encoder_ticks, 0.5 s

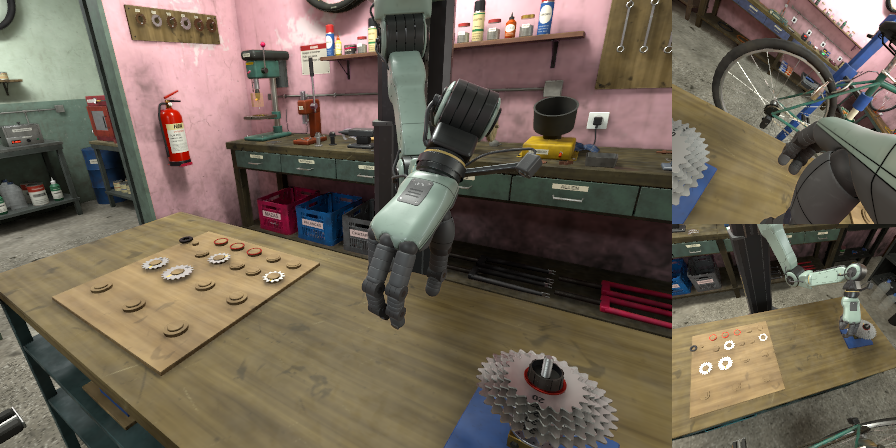R joints -21 35 91 -28 -98 36, 728 157 173, 1 -2 -100, 89 -45 2, 70, tips 20 12 149, 31 102 150, 8 100 150, -13 48 79. Torso joints 645. Base. Camera 1150 226 450, -86 -36 -37, -36 93 -5
1811,2451,3081,1729,933,2462,70,20,12,149,31,102,150,8,100,150,-13,48,79,645,0,0,2048

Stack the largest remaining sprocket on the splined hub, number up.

1923,2368,3185,1685,880,2507,65,19,16,149,31,98,150,8,97,150,-13,48,79,645,0,0,2048
